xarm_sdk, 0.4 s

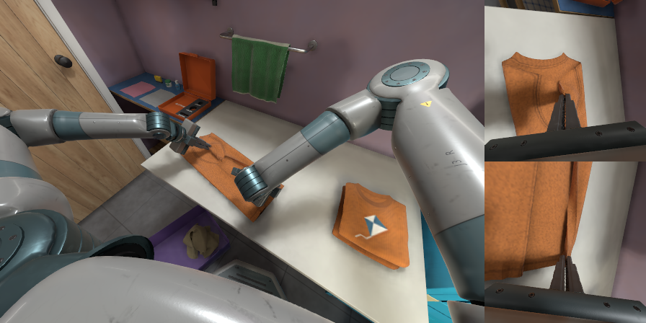R 477 3 31, 56 -25 -79, 72 -32 61, 4. L 586 347 38, 55 -25 -80, 73 -32 60, 4. Base. Head 18 50. Camera 128 27 571, 61 20 -77, 31 -95 0
right.set_servo_cartesian([477.1, 2.7, 31.0, 142.5, 0.1, 65.9])
right.set_gripper_position(25)
left.set_servo_cartesian([586.1, 347.0, 38.0, 142.9, 0.3, 65.8])
left.set_gripper_position(24)
base.move(0.0, 0.0, 0.0)
head.move(17.9, 50.1)

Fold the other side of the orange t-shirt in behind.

right.set_servo_cartesian([477.0, 2.8, 30.2, 142.0, 0.0, 65.9])
right.set_gripper_position(22)
left.set_servo_cartesian([587.2, 346.7, 34.9, 142.5, 0.0, 65.8])
base.move(0.1, 0.0, 0.0)
